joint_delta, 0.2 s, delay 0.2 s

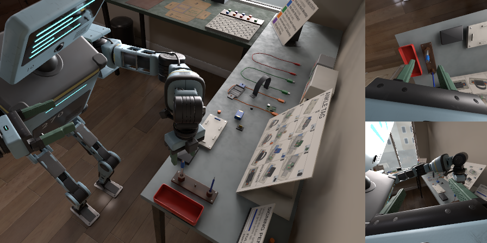R joints 80 37 3 144 -80 69 6, 345 -123 360, 26 96 -7, 96 -25 12, 110. L joints 126 11 -75 66 88 -105 -151, 604 61 164, 1 -2 -100, 43 90 -2, 57. Torso joints 339. Camera 798 -313 806, -32 58 -75, 85 53 5

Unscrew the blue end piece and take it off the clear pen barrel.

R492499502502499500496500 L502489489482502501463500 T502
